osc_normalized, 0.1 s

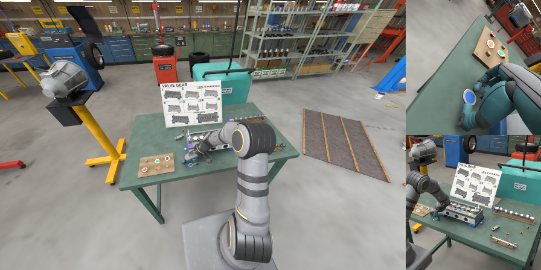R 452 101 -2, 0 1 -100, 21 98 1, 14, tips 14 20 91, 14 57 91, 5 37 63. Base. Camera 19 139 652, 70 -18 -70, -24 -97 0

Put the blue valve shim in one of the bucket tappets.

[0.000, 0.000, 0.000, 0.000, 0.000, 0.000, 0.74, -0.001, 0.010, 0.000, 0.006, -0.008, 0.000, 0.000, 0.000, 0.000, 0.000, 0.000, 0.000]
